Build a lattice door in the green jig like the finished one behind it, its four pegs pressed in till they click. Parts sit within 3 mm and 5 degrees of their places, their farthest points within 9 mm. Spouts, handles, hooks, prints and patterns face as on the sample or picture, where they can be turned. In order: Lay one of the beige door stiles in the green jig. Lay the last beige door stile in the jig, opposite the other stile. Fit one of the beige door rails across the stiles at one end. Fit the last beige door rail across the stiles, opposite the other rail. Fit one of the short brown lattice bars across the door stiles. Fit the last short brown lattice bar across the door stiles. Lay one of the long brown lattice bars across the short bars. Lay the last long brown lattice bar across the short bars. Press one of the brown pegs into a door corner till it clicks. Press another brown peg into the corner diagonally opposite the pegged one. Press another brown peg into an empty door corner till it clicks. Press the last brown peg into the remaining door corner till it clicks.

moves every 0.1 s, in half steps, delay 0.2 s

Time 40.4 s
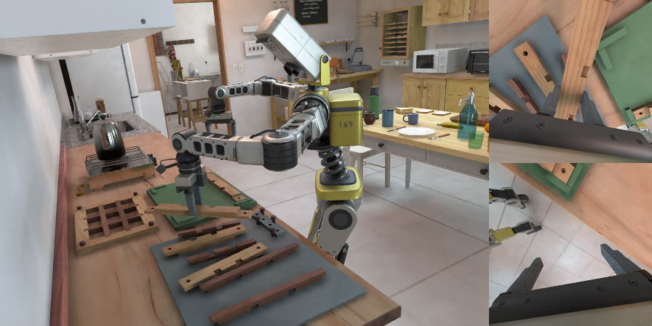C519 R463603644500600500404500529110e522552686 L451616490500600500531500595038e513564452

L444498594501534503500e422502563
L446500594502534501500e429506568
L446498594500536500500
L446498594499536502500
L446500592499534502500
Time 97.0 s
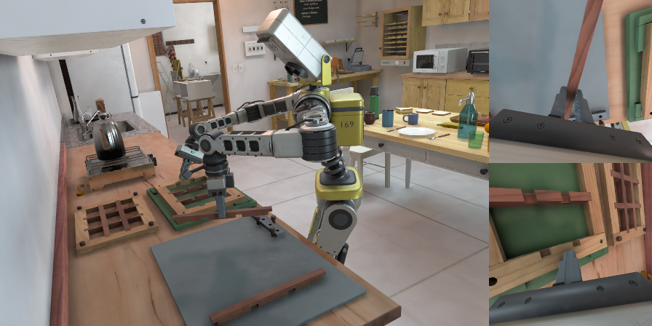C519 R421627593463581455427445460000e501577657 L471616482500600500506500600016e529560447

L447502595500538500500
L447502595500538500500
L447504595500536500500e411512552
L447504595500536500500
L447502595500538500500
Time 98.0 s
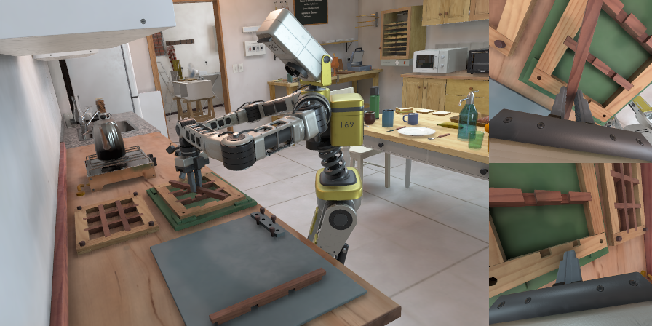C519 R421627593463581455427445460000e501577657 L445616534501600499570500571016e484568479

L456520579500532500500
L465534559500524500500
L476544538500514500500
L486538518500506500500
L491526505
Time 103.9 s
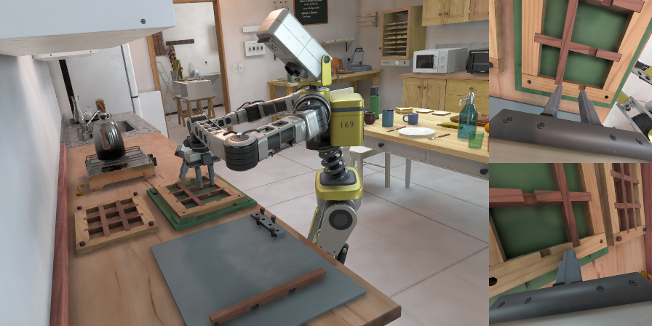C519 R421627593463581455427445460000e501577657 L457613531500600500588500547031e491567469

L494504500
hold
hold
hold
L495504496501498498500
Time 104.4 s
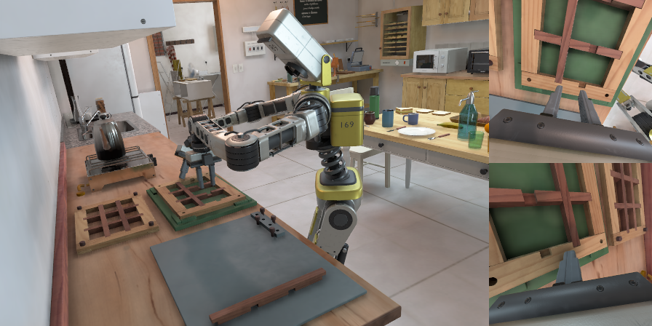C519 R421627593463581455427445460000e501577657 L457613531500600500588500547031e492567468

L496504488501494498500
L500504468500488500500
L505504446500482500500
L511504422501474498500
L514504408501468498500
L519504402500464500500
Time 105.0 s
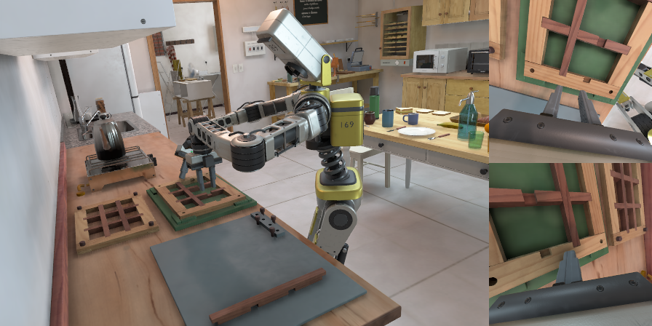C519 R421627593463581455427445460000e501577657 L459613521500600500582500557031e500566460

L522504401498464499500
L524502402499464497500
L525502402499466497500
L527504403500466500500
L529504404500464500500
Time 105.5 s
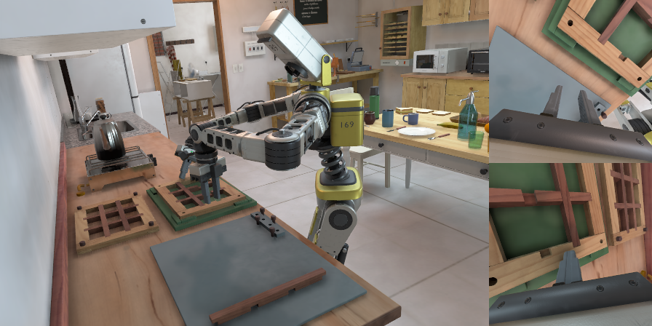C519 R421627593463581455427445460000e501577657 L465613497500600500562500579031e519562450

L534504404499464497500e580486485
L535502404499464497500e577490493
L537502407500464500500e574484498
L540504408500466500500e573484502
L543504407499466497500
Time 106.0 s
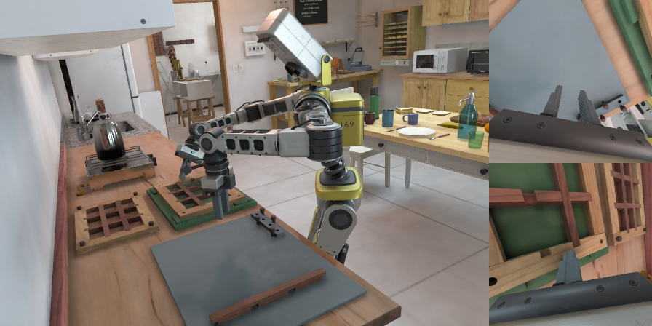C519 R421627593463581455427445460000e501577657 L476613468500600501529500596031e546556445

L544502410499464497500
L546502411498464499500
L548502412498464499500
L551502413501464498500e541496511
L552502416501466498500e541502511
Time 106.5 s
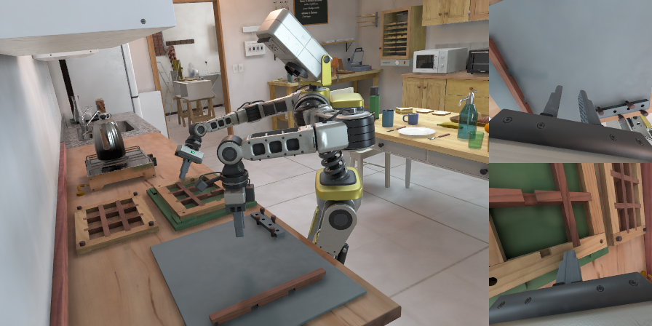C519 R421627593463581455427445460000e501577657 L488613445500600500499500600031e560553447

L553502418498466499500
L553502420498466499500
L547506433499470497500
L537510448499478497500
L519514469498486499500
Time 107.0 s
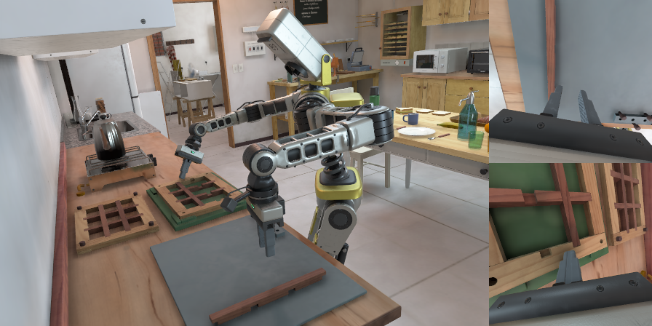C519 R421627593463581455427445460000e501576657 L506614420500600501464499593031e571552450

L506516485
L498510495500498500500
hold
hold
hold
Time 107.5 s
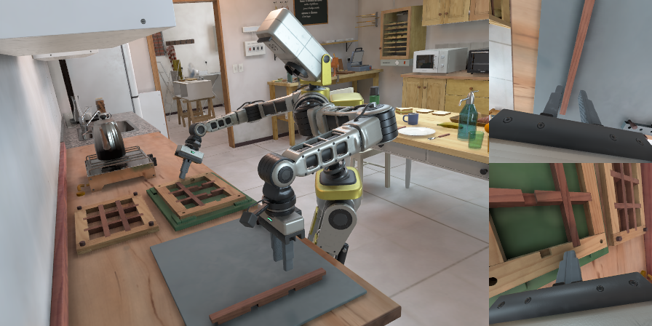C519 R421627593463581455427445460000e501576657 L511616413500600500455500589031e572552450

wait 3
L493500501
hold
L493500501
hold
hold
L488506497
L481512494499500497500
L467524486
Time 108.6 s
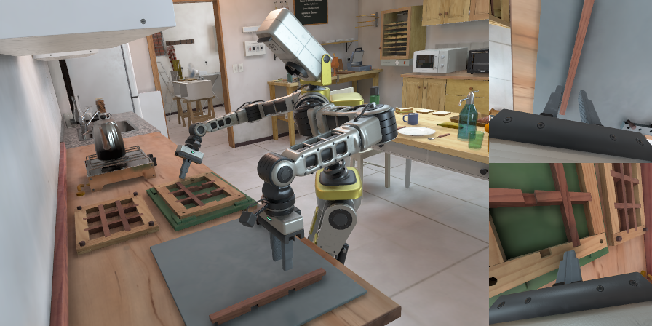C519 R421627593463581455427445460000e501576657 L510616413499600500455499589031e571552450

L460538481e457522484
L467550486
L479554493
L490550498
L494544500
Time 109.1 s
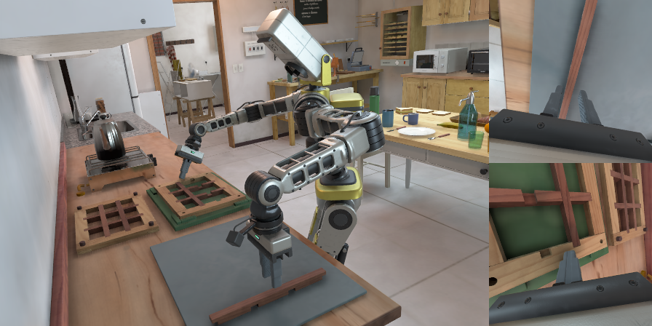C519 R421627593463581455427445460000e501577657 L503627410500600500455500589031e562556447

L496530500
L495516502
hold
hold
L496502500501500498469
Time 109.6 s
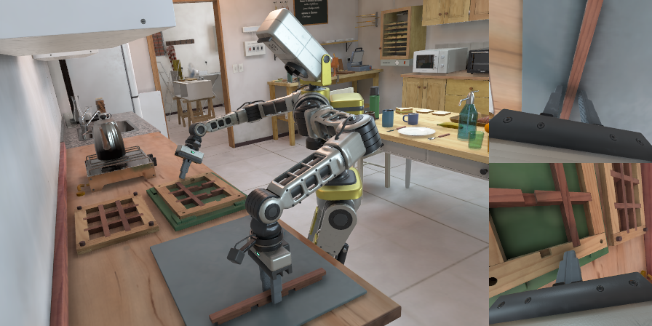C519 R421627593463581455427445460000e501577657 L503634410500600500455500589031e561557447

hold
hold
hold
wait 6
L496492500
L496480500
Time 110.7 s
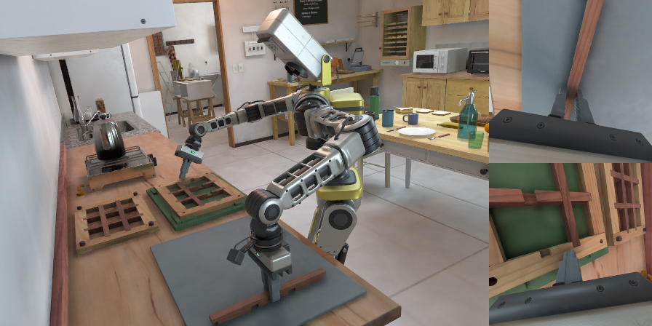C519 R421627593463581455427445460000e501577657 L503634410501600500455500589016e560557446

L495458502
L493440506
L485436520498506499500e514492504
L474442537501512498500e509494504
L461462562501518498500e504498502
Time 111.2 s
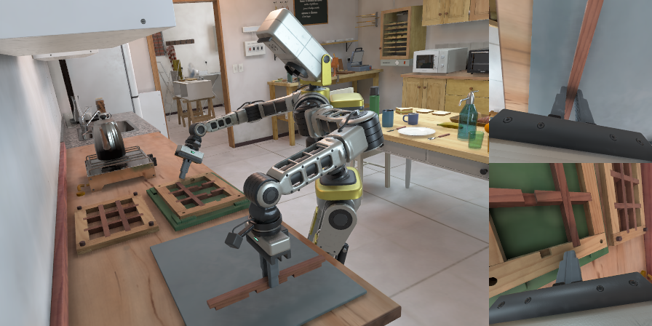C519 R421627593463581455427445460000e501577657 L503621411500600500457500590016e563554447

L453482582501524498500
L447494595500528500500
L446502599501530498500
L445502601501530498500
L448502600500530500500
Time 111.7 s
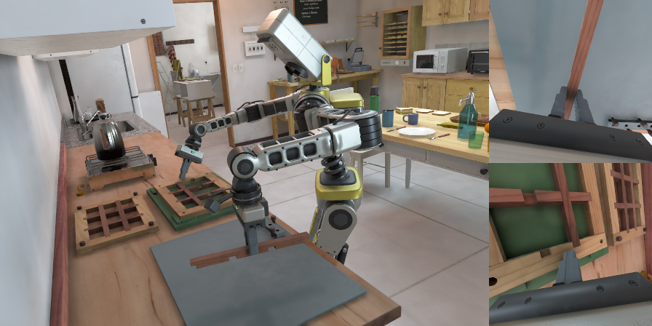C519 R421627593463581455427445460000e501577657 L493616431501600499476501597016e562554447

L450502600502530501500e457514493
L451502603503528499500
L451502603501528498500
L453502602500530500500
L453502602500530500500
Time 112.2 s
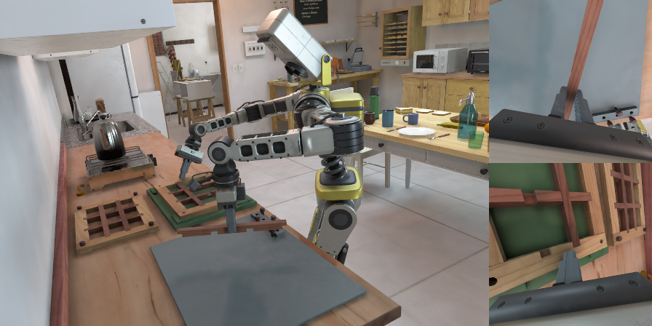C519 R421627593463581455427445460000e501577657 L479616461501600500506500600016e548556445

L455502603501530498500
L456504605501530498500
L457504603500530500500
L459502604500530500500
L459502604503530499500
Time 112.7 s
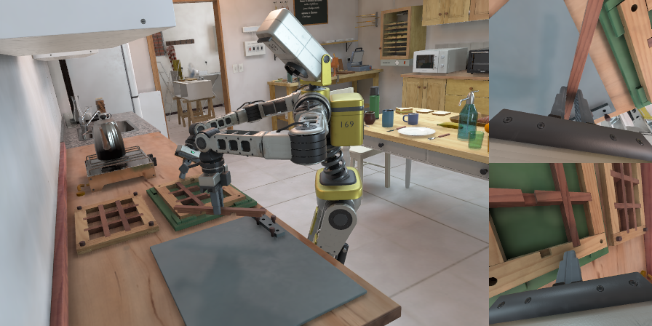C519 R421627593463581455427445460000e501577657 L469616486501600499532500595016e531559446

L461502605501530498500
L461502605500528500500e407514552
L462502608500528500500e411508558
L464504606502530501500
L466504607502530501500
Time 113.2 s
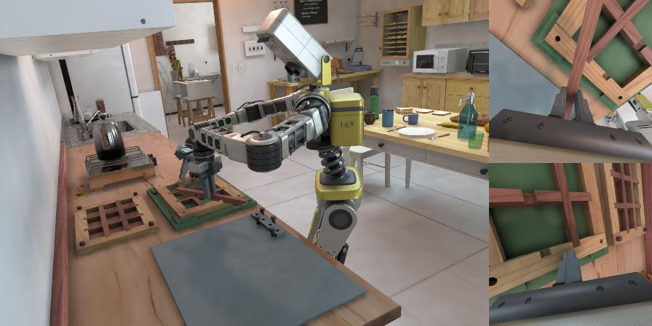C519 R421627593463581455427445460000e501577657 L460615515501600499557500583016e505565457

L466504607500530500500
L468502608500530500500
L469504606501528498500
L471510601501528498500
L474518593502526501500
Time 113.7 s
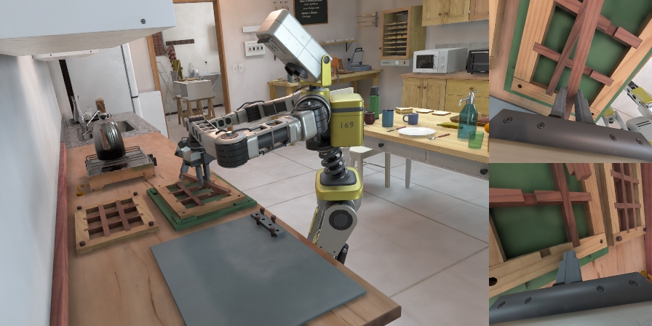C519 R421627593463581455427445460000e501577657 L452616547501600499579500561016e481568482

L480534570502520501500
L485546546500512500500
L491540522500506500500
L494526508
hold
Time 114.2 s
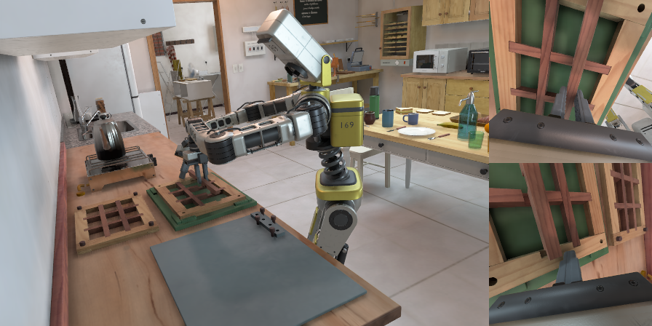C519 R421627593463581455427445460000e501577657 L448623563501600499588500548016e475571496

L496506500
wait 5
L494506500
hold
hold
L495504502
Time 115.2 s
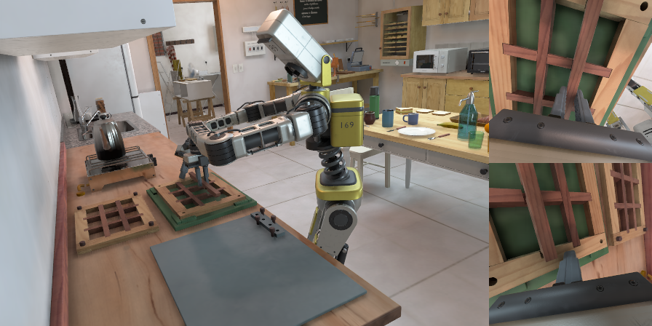C519 R421627593463581455427445460000e501577657 L448625563500600500588500548016e475572497

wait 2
L496508500
L497512501501500498500
L497514501
L496514500
L494514500
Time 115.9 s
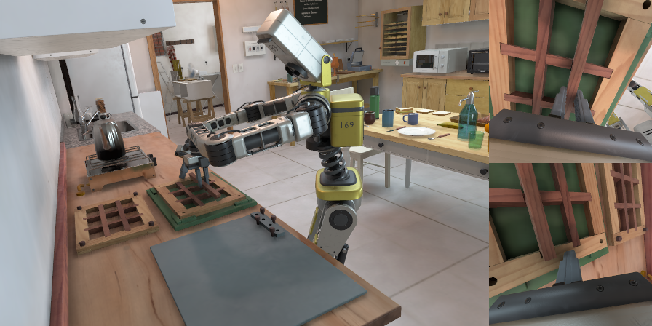C519 R421627593463581455427445460000e501577657 L449626563501600500588499548016e475573497

L496514500
L496514500
L496516500
L496516500
L496516500
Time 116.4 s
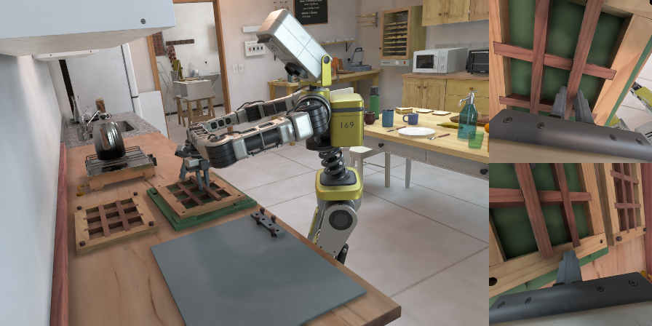C519 R421627593463581455427445460000e501577657 L449629563501600500588499548016e476574497

L496518500
L498522499
L498522499
R508560506505500489500 L499524497
L499528497
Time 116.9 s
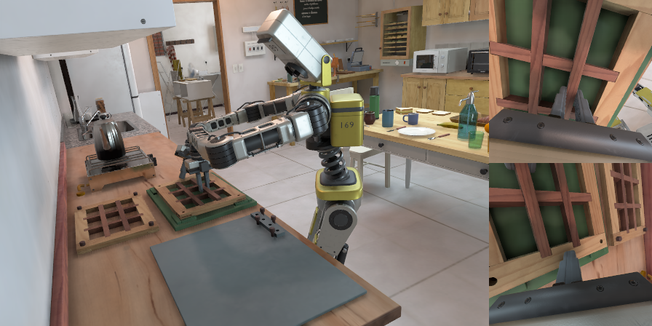C519 R421627593463581455427444460000e501577657 L448630563500600499588500548016e476575497

L500532496
hold
hold
L497534501
L496534505
L492534503
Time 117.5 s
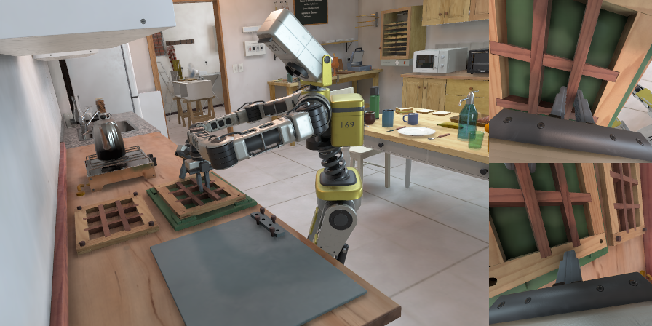C519 R421627593463581454427444461000e501577657 L448630563500600500588500548016e476575497

L490534502
hold
R508562506
L496534505
L500534506
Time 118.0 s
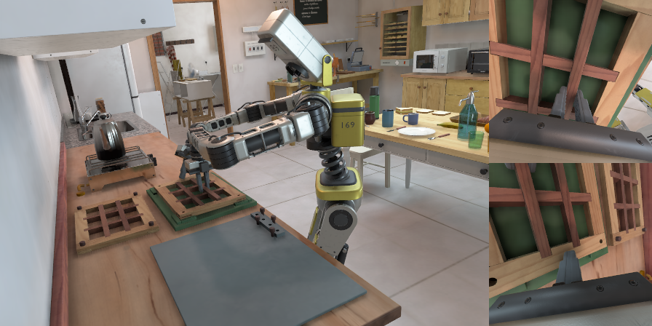C519 R421627593462581455427444460000e501577657 L448630563500600500588500548016e476575497

L501534507
hold
R508562506 L498534506
L496534505
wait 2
L491534505
L487534505
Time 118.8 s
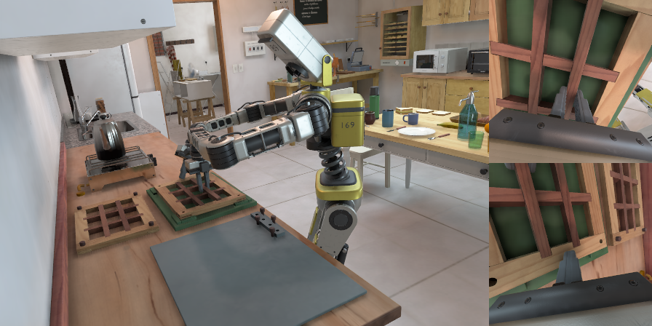C519 R421627593462581454427444460000e501577657 L448630563500600500588500548016e476575497

L485534505
L487522505
L494522510
L501522513
L503522514
L501522513
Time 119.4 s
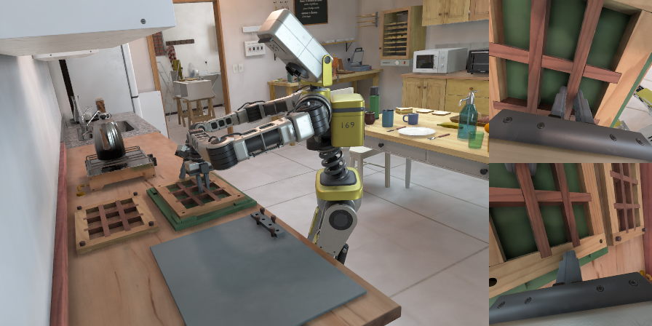C519 R421627593462581455427444460000e501577657 L448632563501600500588499548016e476576498

L495522511
L494522510
L492522510
hold
hold
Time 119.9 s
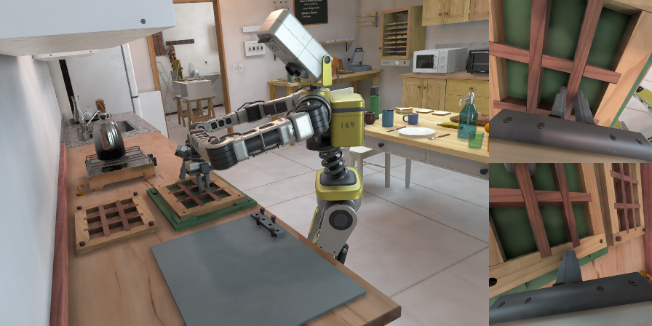C519 R421627593462581455427444460000e501577657 L448632564500600500588500548016e476576498

L497524503
L499526497
L500526496
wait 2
L498516499
L497506501499500497515
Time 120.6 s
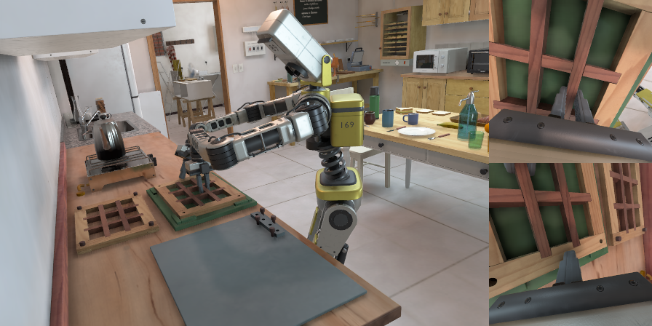C519 R421627593463581454427444461000e501577657 L448632564500600500588500548016e476576497

R507554505 L497504503
R505544504
R504534502 L495494502
R502524501 L496484500
R500516500 L496464498
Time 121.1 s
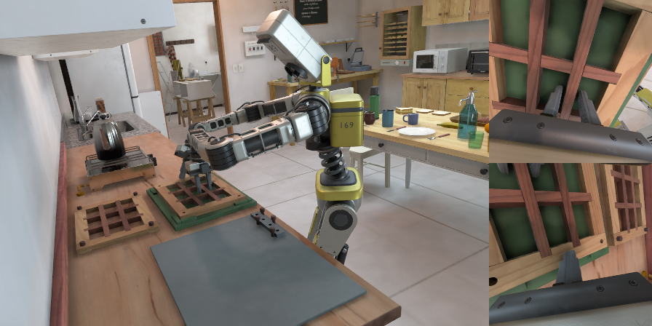C519 R421627593464582455426446460000e500577656 L448632564501600500588499548031e476575498

R500506500 L499448493
R502488501502502494500 L504438480
R503464503500506494500 L509440463
R508446506501512492500e500460511 L517454438
R515448511503518488532 L521474418
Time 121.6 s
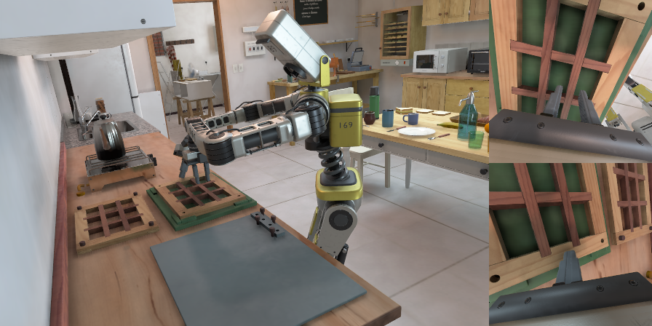C519 R421625593467584457423450460000e500575655 L449619561501600500588499548031e476571495

R521456511502522484500 L523490408500500500500
R524468514503524482500 L525500409
R525482517505524483500 L522502420
R525496517508524482500 L517502438500500500500
R525502517508526482500 L510502461
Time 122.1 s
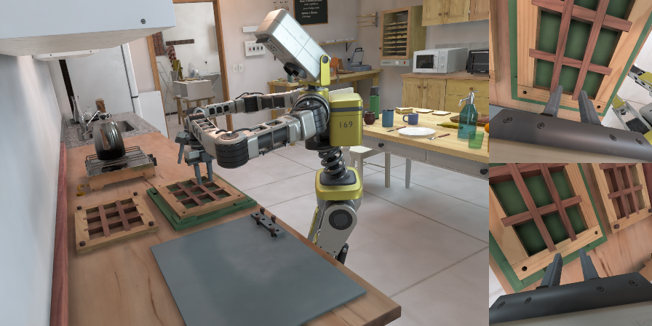C519 R427612597472590466410463477032e500565659 L455613536501600500588500548031e488567473

R527502518508526482500 L504502480
R526502520508524480500
R527502518510524480500
R528502516512524481500
R528500516512522481500
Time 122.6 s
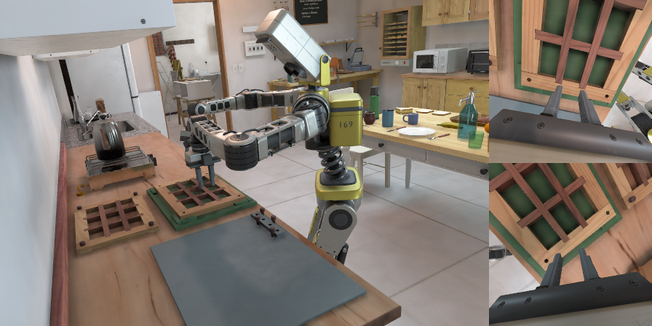C519 R434612602482596479402481497032e500561659 L457614531501600500588500548031e492566468

R529500519512522481500
R529502519514522482500
R529500519514522482500e496482490
R527500518514520482500 Le501494498
R524500514513518484500
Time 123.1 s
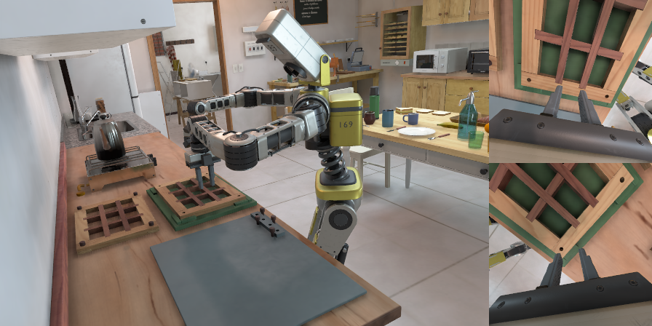C519 R442612607496600494402497517032e499557657 L457614531501600500588500548031e492567468

R520500510512514488500
R512500507508508492500
R507500505503504497500
hold
hold
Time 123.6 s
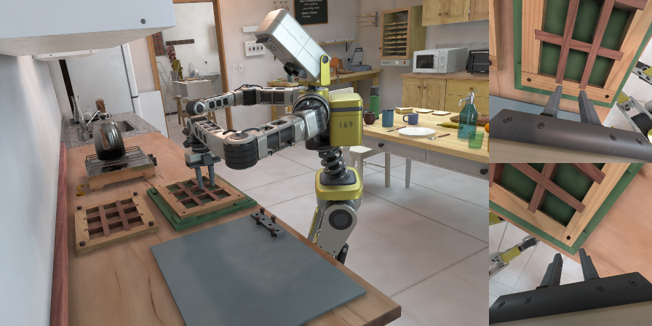C519 R446612609505600502404504528032e498556655 L456614531501600500588500548031e492566468

hold
hold
hold
L503498499
L504498500
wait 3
L501500498 B500500501
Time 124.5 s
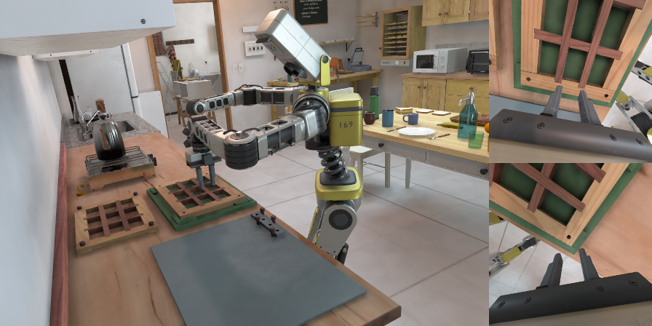C519 R446612609505600502404504528032e498556655 L457613531501600500588500548031e492566468

B500500507
L500500500 B500500517
B500500527
R499500497 L501500498 B500500536
B500500544
B500500552
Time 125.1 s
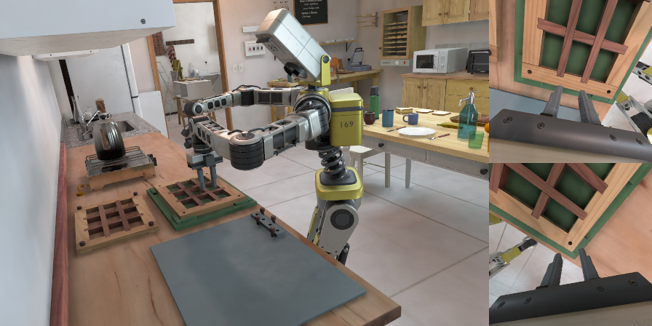C519 R444612602505600503403504522032e492556649 L460613524501600500585500553031e500566462

R501500498 B500500559
B500500565
L501500498 B500500571
B500500575
B500500578
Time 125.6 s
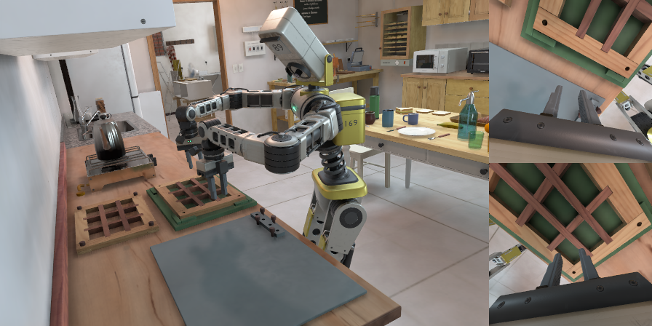C519 R441612574504600504400504501032e476556629 L473613501500600500571500570031e527565449

B500500579
B500500580
B500500581
B500500580
B500500577
